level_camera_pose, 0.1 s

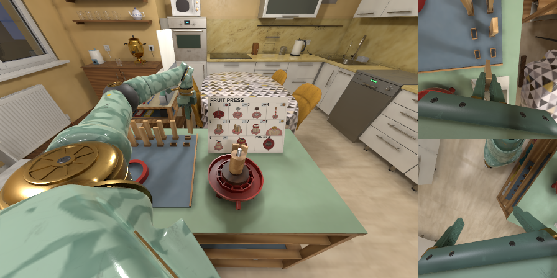R 413 186 -91, 0 100 0, -65 0 76, 110. L -105 378 640, 0 100 1, 33 0 95, 11. Base. Head 50 40. Camera 564, 0 64 77, 100 0 0
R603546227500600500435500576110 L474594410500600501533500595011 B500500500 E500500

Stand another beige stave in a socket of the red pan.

L477591406500600500547500588000
